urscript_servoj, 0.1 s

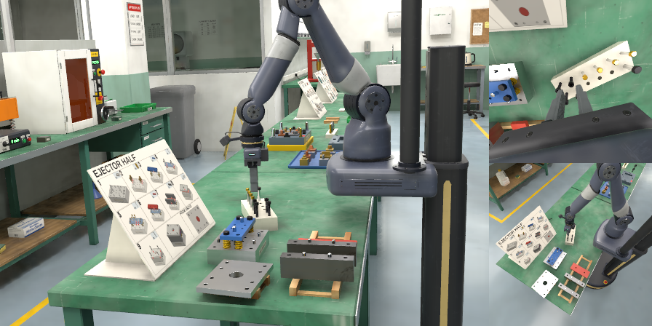R joints -29 40 108 1 32 17, 378 177 123, -1 1 -100, 19 -98 -1, 24. Torso joints 592. Base. Camera 6 1712 531, 25 -95 -21, -97 -24 -5
servoj([-0.5000, 0.6904, 1.8872, 0.0174, 0.5647, 0.2898])
rq_move(200)
set_torso([0.592])
set_base([0.000, 0.000, 0.0000])

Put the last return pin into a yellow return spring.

servoj([-0.3742, 0.6710, 1.9367, -0.0050, 0.5311, 0.2876])
set_base([0.000, 0.000, 0.0001])
